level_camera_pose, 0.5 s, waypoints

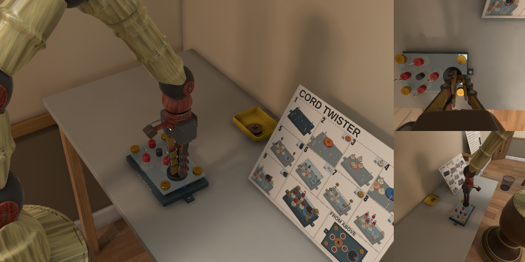R -52 950 997, 1 100 1, 59 1 -81, 13. Base. Camera 1034, -1 64 77, 100 1 0
R487738499501600501559501419013 B500500500

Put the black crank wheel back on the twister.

R487737499501600501558500419030
